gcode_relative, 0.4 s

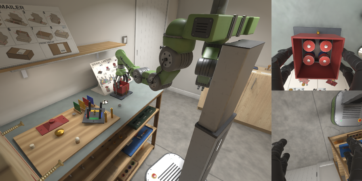R 164 -463 90, 0 0 -100, 0 100 0, 126, tips 18 -74 147, 18 74 147, -18 74 147, -18 -74 147. L 630 118 102, 0 0 -100, -26 97 0, 96, tips 19 57 147, 18 -54 147, -18 -55 147, -18 57 146. Base. Camera -272 745 635, 66 -58 -48, -65 -76 3

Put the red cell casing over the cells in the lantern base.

T2 G91 G1 X0.2 Y0.2 Z-8.5 A0.0 B0.0 C0.0 S80.9
